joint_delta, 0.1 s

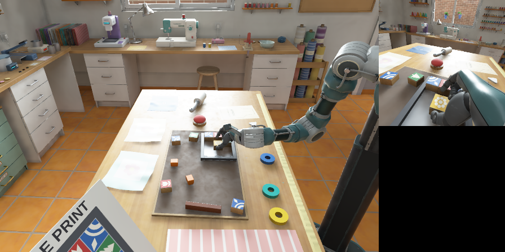R joints -15 11 30 113 -44 -99 116, 230 -550 51, 13 -57 -81, -80 -54 25, 29, tips 15 16 124, 16 77 125, 6 44 72, -10 40 62, -21 39 58. Torso joints 777. Base. Camera 1010 -97 702, -66 -52 -54, -61 79 -2

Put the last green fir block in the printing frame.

R488503511500503508496499t500500500i500499500m500499501r500500502l500500501 B500500500
